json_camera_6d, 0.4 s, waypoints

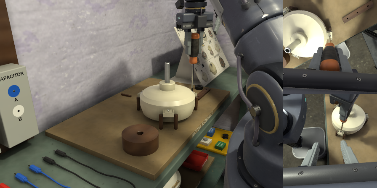R 291 -224 893, -37 89 -27, -83 -19 53, 46. L 173 -146 844, 3 93 36, 94 -15 31, 29. Base. Camera 405, -3 -93 -37
{"right": {"position": [0.291, -0.224, 0.893], "rotation": [-0.415, -0.424, -0.805, -0.830, -0.187, 0.526], "gripper": 0.046}, "left": {"position": [0.173, -0.146, 0.844], "rotation": [-0.345, -0.329, 0.879, 0.938, -0.152, 0.312], "gripper": 0.029}, "base": [0.000, 0.000, 0.000]}

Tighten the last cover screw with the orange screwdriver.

{"right": {"position": [0.291, -0.224, 0.893], "rotation": [-0.414, -0.424, -0.805, -0.830, -0.188, 0.525], "gripper": 0.046}, "left": {"position": [0.177, -0.143, 0.844], "rotation": [0.520, -0.329, 0.788, 0.853, 0.164, -0.495], "gripper": 0.000}, "base": [0.000, 0.000, 0.000]}
